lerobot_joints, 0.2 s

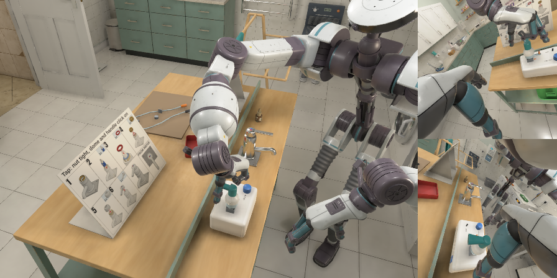R joints 127 17 -112 63 -46 107 44, 752 -74 203, -3 -1 -100, -100 0 3, 85, tips 21 -14 152, 21 129 153, 8 54 93. L joints 97 57 -61 107 75 -68 13, 753 229 232, 0 0 -100, -83 56 0, 119, tips 22 14 152, 30 -130 154, 6 -130 154. Torso joints 447. Base. Camera 1320 396 985, -55 -56 -62, -72 70 0
{"right_j1.pos": 127.1, "right_j2.pos": 16.8, "right_j3.pos": -112.2, "right_j4.pos": 63.3, "right_j5.pos": -46.1, "right_j6.pos": 107.3, "right_j7.pos": 44.1, "right_grip.pos": 71, "right_thumb_x.pos": 21.3, "right_thumb_y.pos": -13.6, "right_thumb_z.pos": 151.6, "right_index_x.pos": 21.4, "right_index_y.pos": 129.4, "right_index_z.pos": 152.7, "right_middle_x.pos": 8.4, "right_middle_y.pos": 54.2, "right_middle_z.pos": 93.2, "left_j1.pos": 96.5, "left_j2.pos": 57.0, "left_j3.pos": -61.0, "left_j4.pos": 106.8, "left_j5.pos": 75.0, "left_j6.pos": -68.4, "left_j7.pos": 12.6, "left_grip.pos": 100, "left_thumb_x.pos": 21.5, "left_thumb_y.pos": 13.6, "left_thumb_z.pos": 151.9, "left_index_x.pos": 29.9, "left_index_y.pos": -129.6, "left_index_z.pos": 153.6, "left_middle_x.pos": 5.8, "left_middle_y.pos": -130.2, "left_middle_z.pos": 154.5, "t1.pos": 447.0, "forward.pos": 0.0, "left.pos": 0.0, "turn_left.pos": 0.0}

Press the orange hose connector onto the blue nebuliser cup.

{"right_j1.pos": 128.6, "right_j2.pos": 20.8, "right_j3.pos": -111.9, "right_j4.pos": 67.1, "right_j5.pos": -44.6, "right_j6.pos": 106.5, "right_j7.pos": 47.7, "right_grip.pos": 70, "right_thumb_x.pos": 21.4, "right_thumb_y.pos": -9.2, "right_thumb_z.pos": 152.5, "right_index_x.pos": 21.4, "right_index_y.pos": 125.0, "right_index_z.pos": 153.9, "right_middle_x.pos": 8.4, "right_middle_y.pos": 53.6, "right_middle_z.pos": 93.9, "left_j1.pos": 96.6, "left_j2.pos": 56.9, "left_j3.pos": -61.0, "left_j4.pos": 106.9, "left_j5.pos": 74.9, "left_j6.pos": -68.5, "left_j7.pos": 12.8, "left_grip.pos": 100, "left_thumb_x.pos": 21.5, "left_thumb_y.pos": 13.6, "left_thumb_z.pos": 151.9, "left_index_x.pos": 29.9, "left_index_y.pos": -129.6, "left_index_z.pos": 153.6, "left_middle_x.pos": 5.8, "left_middle_y.pos": -130.2, "left_middle_z.pos": 154.5, "t1.pos": 447.1, "forward.pos": 0.1, "left.pos": 0.0, "turn_left.pos": 0.0}
